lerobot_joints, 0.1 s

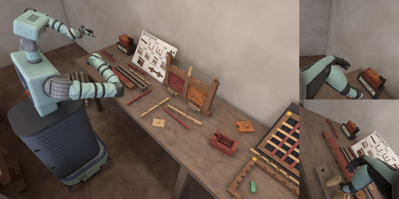R joints 69 30 -59 114 71 -110 101, 463 19 137, 0 0 -100, 94 33 0, 39, tips 13 14 105, 20 66 106, 5 66 105. L joints 124 88 -125 129 52 -85 -152, 561 340 301, 84 -23 -50, -26 -96 0, 70, tips 13 2 104, 20 -80 105, 6 -80 105. Torso joints 213. Base. Camera -34 -1038 1001, 46 52 -72, 75 -66 0
{"right_j1.pos": 68.9, "right_j2.pos": 30.0, "right_j3.pos": -58.7, "right_j4.pos": 114.2, "right_j5.pos": 70.5, "right_j6.pos": -110.1, "right_j7.pos": 101.5, "right_grip.pos": 48, "right_thumb_x.pos": 12.6, "right_thumb_y.pos": 13.9, "right_thumb_z.pos": 104.5, "right_index_x.pos": 20.4, "right_index_y.pos": 65.6, "right_index_z.pos": 105.6, "right_middle_x.pos": 5.1, "right_middle_y.pos": 65.6, "right_middle_z.pos": 105.3, "left_j1.pos": 124.4, "left_j2.pos": 88.2, "left_j3.pos": -124.6, "left_j4.pos": 128.9, "left_j5.pos": 51.8, "left_j6.pos": -84.8, "left_j7.pos": -152.2, "left_grip.pos": 86, "left_thumb_x.pos": 12.8, "left_thumb_y.pos": 1.8, "left_thumb_z.pos": 104.3, "left_index_x.pos": 20.0, "left_index_y.pos": -80.4, "left_index_z.pos": 105.5, "left_middle_x.pos": 5.6, "left_middle_y.pos": -80.2, "left_middle_z.pos": 105.3, "t1.pos": 213.1, "forward.pos": 0.0, "left.pos": 0.0, "turn_left.pos": 0.0}

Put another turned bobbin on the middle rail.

{"right_j1.pos": 66.4, "right_j2.pos": 29.2, "right_j3.pos": -60.2, "right_j4.pos": 112.8, "right_j5.pos": 65.9, "right_j6.pos": -107.1, "right_j7.pos": 99.7, "right_grip.pos": 47, "right_thumb_x.pos": 12.4, "right_thumb_y.pos": 14.2, "right_thumb_z.pos": 104.5, "right_index_x.pos": 20.4, "right_index_y.pos": 64.8, "right_index_z.pos": 105.6, "right_middle_x.pos": 5.1, "right_middle_y.pos": 65.0, "right_middle_z.pos": 105.4, "left_j1.pos": 124.4, "left_j2.pos": 88.2, "left_j3.pos": -124.6, "left_j4.pos": 128.9, "left_j5.pos": 51.8, "left_j6.pos": -84.7, "left_j7.pos": -152.2, "left_grip.pos": 86, "left_thumb_x.pos": 12.9, "left_thumb_y.pos": 1.5, "left_thumb_z.pos": 104.3, "left_index_x.pos": 20.0, "left_index_y.pos": -80.4, "left_index_z.pos": 105.4, "left_middle_x.pos": 5.6, "left_middle_y.pos": -80.8, "left_middle_z.pos": 105.3, "t1.pos": 213.1, "forward.pos": 0.0, "left.pos": 0.0, "turn_left.pos": 0.0}
